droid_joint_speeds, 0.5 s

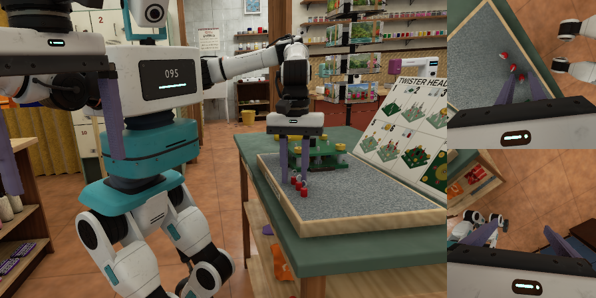R joints -3 110 24 116 -63 100 -147, 330 -386 218, 0 0 -100, 0 -100 0, 128. L joints 103 25 -106 97 -80 78 -8, 455 87 50, 0 0 -100, -98 -21 0, 35. Torso joints 263. Base. Camera 707 -564 333, -56 78 -28, 82 57 -6

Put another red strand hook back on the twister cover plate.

[0.00, 0.00, 0.00, 0.00, 0.00, 0.00, 0.00, 0.00, 0.01, 0.00, 0.01, 0.00, 0.01, 0.02, 0.00, 1.00, 0.000, 0.000, 0.000, 0.000]
